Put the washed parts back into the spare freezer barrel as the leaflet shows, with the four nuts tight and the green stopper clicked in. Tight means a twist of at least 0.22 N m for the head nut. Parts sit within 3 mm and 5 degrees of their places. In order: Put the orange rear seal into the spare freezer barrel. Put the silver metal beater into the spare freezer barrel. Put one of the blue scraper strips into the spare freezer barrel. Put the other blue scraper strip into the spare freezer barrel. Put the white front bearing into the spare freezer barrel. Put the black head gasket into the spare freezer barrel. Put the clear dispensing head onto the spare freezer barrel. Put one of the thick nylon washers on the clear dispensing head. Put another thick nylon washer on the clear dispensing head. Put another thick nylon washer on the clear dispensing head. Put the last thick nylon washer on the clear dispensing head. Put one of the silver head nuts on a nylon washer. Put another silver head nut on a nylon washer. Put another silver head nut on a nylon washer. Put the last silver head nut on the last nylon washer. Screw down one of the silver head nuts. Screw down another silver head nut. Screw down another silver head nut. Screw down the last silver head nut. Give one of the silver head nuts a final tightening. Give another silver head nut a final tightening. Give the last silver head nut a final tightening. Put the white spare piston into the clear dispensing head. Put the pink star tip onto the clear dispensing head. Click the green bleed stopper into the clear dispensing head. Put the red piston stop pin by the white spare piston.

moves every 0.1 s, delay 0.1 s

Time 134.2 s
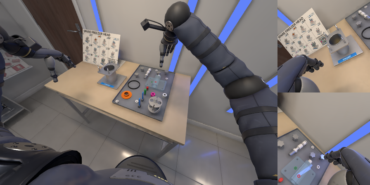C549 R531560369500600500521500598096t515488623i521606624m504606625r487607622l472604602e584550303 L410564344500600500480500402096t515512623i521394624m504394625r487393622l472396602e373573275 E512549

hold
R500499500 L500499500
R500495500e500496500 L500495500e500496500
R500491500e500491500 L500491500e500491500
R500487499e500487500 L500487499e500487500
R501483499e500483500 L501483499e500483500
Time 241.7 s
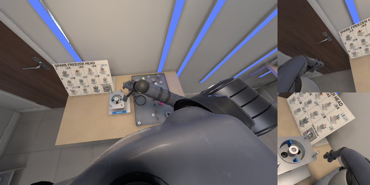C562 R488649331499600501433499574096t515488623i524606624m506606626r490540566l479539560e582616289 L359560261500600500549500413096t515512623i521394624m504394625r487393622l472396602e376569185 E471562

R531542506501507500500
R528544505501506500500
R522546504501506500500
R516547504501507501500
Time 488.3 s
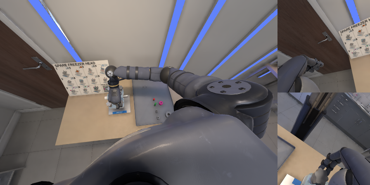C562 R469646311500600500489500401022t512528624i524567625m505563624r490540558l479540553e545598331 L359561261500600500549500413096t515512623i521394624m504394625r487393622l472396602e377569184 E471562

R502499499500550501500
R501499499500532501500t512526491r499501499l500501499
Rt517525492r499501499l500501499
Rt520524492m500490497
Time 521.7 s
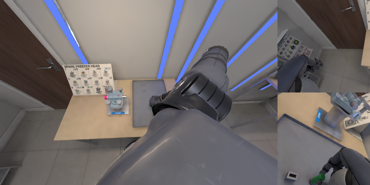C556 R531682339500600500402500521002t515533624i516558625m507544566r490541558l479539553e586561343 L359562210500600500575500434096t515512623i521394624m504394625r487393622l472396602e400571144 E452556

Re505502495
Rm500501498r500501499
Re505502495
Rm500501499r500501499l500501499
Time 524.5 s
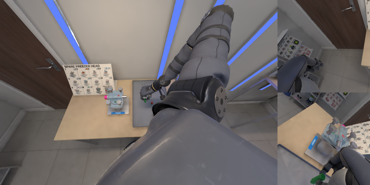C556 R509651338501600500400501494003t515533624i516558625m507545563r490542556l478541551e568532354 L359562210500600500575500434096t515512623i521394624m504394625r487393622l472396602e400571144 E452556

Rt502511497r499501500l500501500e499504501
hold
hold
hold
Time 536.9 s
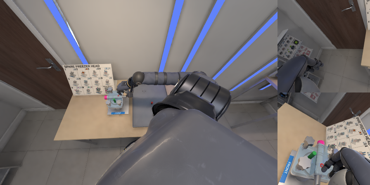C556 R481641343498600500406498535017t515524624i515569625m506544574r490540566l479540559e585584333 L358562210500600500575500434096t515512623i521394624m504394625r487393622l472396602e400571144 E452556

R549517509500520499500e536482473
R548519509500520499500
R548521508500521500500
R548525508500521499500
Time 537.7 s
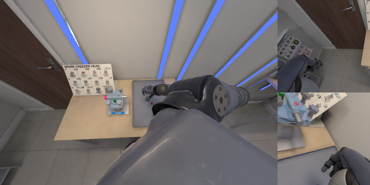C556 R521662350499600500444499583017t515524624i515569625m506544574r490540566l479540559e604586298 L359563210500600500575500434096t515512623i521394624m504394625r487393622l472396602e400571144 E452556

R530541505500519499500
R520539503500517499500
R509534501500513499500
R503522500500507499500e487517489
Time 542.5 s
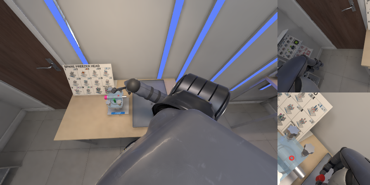C556 R474636347500600500469500595004t515532624i516559625m507545563r490542556l478542551e557620308 L359562210500600500575500434096t515512623i521394624m504394625r487393622l472396602e400571144 E452556

R453495497
R464504497
R480515498
R493515499
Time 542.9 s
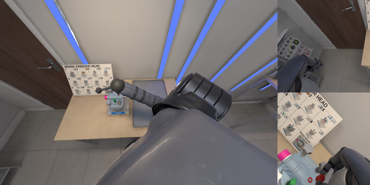C556 R461638346500600500469500595004t516532624i516559625m507545563r490542556l478542551e542623310 L359563210500600500575500434096t515512623i521394624m504394625r487393622l472396602e401571144 E452556

hold
R501501500
hold
hold
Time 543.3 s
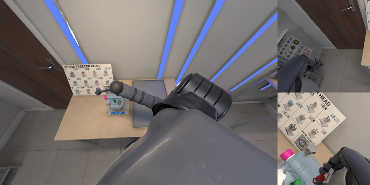C556 R460640346500600500469500595004t516532624i516559625m507545563r490542556l478542551e542623309 L359562210500600500575500434096t515512623i521394624m504394625r487393622l472396602e400571144 E452556

R500501500
R501501500500500501500
R501502501
R501504501
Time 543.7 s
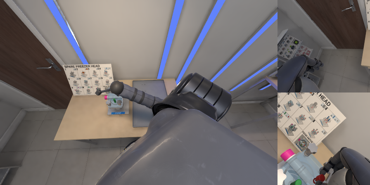C556 R461641346499600500469500595004t516532624i516559625m507545563r490542556l478542551e543623309 L359563210500600500575500434096t515512623i521394624m504394625r487393622l472396602e400571144 E452556

R501505500
R500505500
R500506500
R500506500
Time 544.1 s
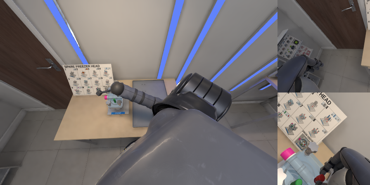C556 R461644346499600500469500595004t516532624i516559625m507545563r490542556l478542551e544623308 L359563210500600500575500434096t515512623i521394624m504394625r487393622l472396602e400571144 E452556

R500505500
R500505500
hold
R500501500
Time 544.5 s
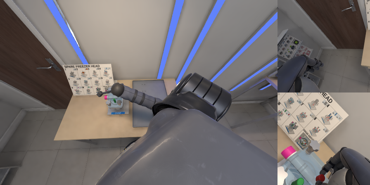C556 R461645346499600500469500595005t515532624i516559625m507545563r490543556l478542551e544623307 L359563210500600500575500434096t515512623i521394624m504394625r487393622l472396602e400571144 E452556

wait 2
Rt500505498i501494498r500501500
Rt500501500i500498500r500501500
Rt500499500i500501500r500499500
Rt500498500i500503500r500499500
Rt500497500i499504500
Rt500496500i499505500m500500501
Rt500496500i499506500m500501503r500498503l500499501
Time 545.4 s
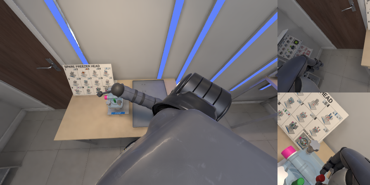C556 R461645346499600500469500595009t515529624i515562626m507545563r490542556l478542551e544623307 L359563210500600500575500434096t515512623i521394624m504394625r487393622l472396602e400571144 E452556

Rm500499506r500499506l500498505
Rm500498508r500499505l500499504
Ri500501500m500499505r500500503l501499506
Rm499501503r500500502
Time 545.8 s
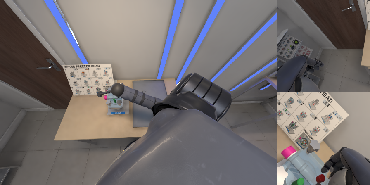C556 R461645346499600500469500595014t515526624i515568626m507544570r490540561l478540555e544623307 L359563210500600500575500434096t515512623i521394624m504394625r487393622l472396602e400571144 E452556

Rm499500502r500500502l501499504
Rm500500502r500500502l500500502
Rm500500502r500500502
Rm500500502r500500502l500500501
R500498500r500500502
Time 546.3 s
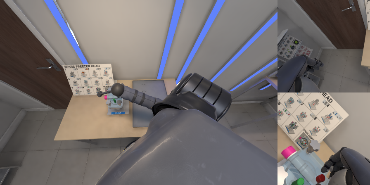C556 R461645346499600500469500595015t515526624i515568626m506544573r490540565l478539559e544623307 L359563210500600500575500434096t515512623i521394624m504394625r487393622l472396602e400571144 E452556

R500489500500501500500
R504482501500503500500m500500501
R515482504500508500500
R527489508500512499500
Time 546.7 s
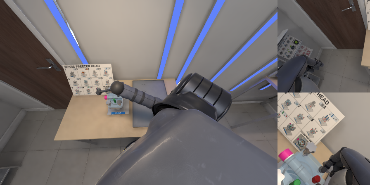C556 R465639348499600500477500597014t515526624i515568626m506544574r490540566l478539560e543623308 L359563210500600500575500434096t515512623i521394624m504394625r487393622l472396602e401571144 E452556

R536501510500513499500e521499496
R538514511500512499500e529498493
R531525509500509499500
R520530506500506500500
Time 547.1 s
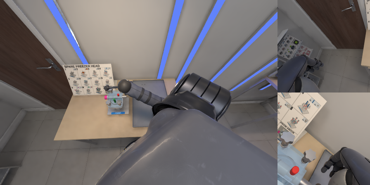C556 R479646352500600500493500600014t515526624i515568626m506544574r490540566l478539560e553622305 L358562210500600500575500434096t515512623i521394624m504394625r487393622l472396602e400571144 E452556

R509529502500503500500
R502523500
R500512500
R500504500
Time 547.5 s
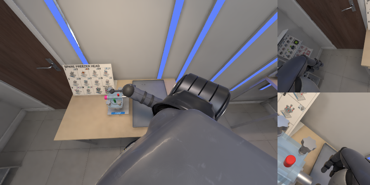C556 R481654352500600500494500600014t515526624i515568626m506544574r490540566l478539560e557623301 L359562210500600500575500434096t515512623i521394624m504394625r487393622l472396602e401571144 E452556

hold
hold
R498499500
R496499500
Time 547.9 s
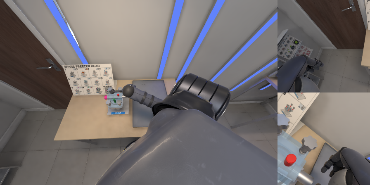C556 R480654352500600500494500600014t515526624i515568626m506544574r490540566l478539560e557623301 L359562210500600500575500434096t515512623i521394624m504394625r487393622l472396602e400571144 E452556

R495500500
R496500500
R496499500
R496499500
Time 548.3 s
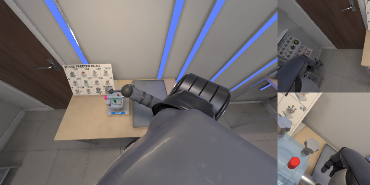C556 R478653352500600500494500600014t515526624i515568626m506544574r490540566l478539560e555623301 L359562210500600500575500434096t515512623i521394624m504394625r487393622l472396602e400571144 E452556

R495500500
R495500500
hold
hold
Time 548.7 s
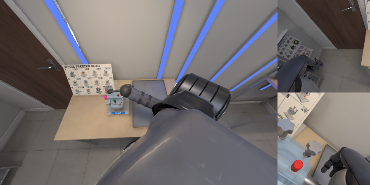C556 R477653352500600500494500600015t513526624i515568626m506544574r490540566l478539560e553623302 L359562210500600500575500434096t515512623i521394624m504394625r487393622l472396602e400571144 E452556

hold
R508491500501501500500
R517481501t503495501i500504500
R525473505500500500500t501487501i500512500e520492508
R531468508t500480500i500520500e524489511
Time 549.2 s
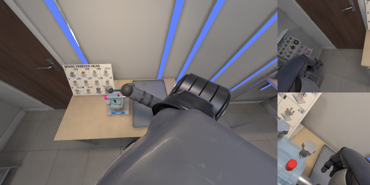C556 R482648353500600501495499600018t516524624i515570626m506544574r490540566l478539560e559622303 L359563210500600500575500434096t515512623i521394624m504394625r487393622l472396602e401571144 E452556

R535466510t499475500i500525500
R534466510t499474498i500525498
R528470509t500480498i500518497
R522477506t500489498
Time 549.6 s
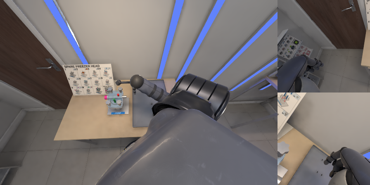C556 R497632357499600500495500600066t515492624i515602624m506544574r490540566l478539560e568617306 L359562210500600500575500434096t515512623i521394624m504394625r487393622l472396602e400571144 E452556

R512487503
R504496501
hold
R500500501
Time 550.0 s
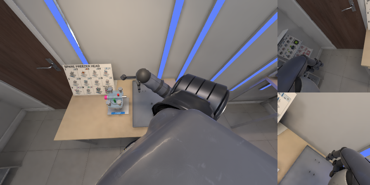C556 R500628358500600500495500600072t515488623i515605623m506544574r490540566l478539560e570615307 L359562210500600500575500434096t515512623i521394624m504394625r487393622l472396602e400571144 E452556

hold
R500500500
hold
hold
